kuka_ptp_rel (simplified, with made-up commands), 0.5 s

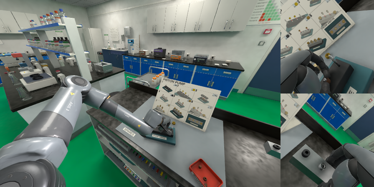R joints 44 122 -48 112 -84 48 -151, 493 -413 224, -2 -5 -100, 98 -20 -1, 35, tips 17 21 124, 26 72 125, 6 72 125, -15 72 121. L joints 90 60 -111 119 30 -44 95, 566 55 60, 6 -2 -100, -95 31 -7, 0, tips 15 -35 106, 25 -57 109, 6 -45 64, -13 -42 57. Torso joints 606. Base. Camera 136 34 584, 78 34 -52, 40 -92 0

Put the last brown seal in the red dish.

R: PTP_REL {A1 -0.10, A2 -0.64, A3 0.20, A4 -0.41, A5 -0.37, A6 0.34, A7 0.08}
R: GRIP(20.2)
L: PTP_REL {A1 -1.09, A2 -0.44, A3 0.23, A4 -0.66, A5 -0.76, A6 0.08, A7 0.12}
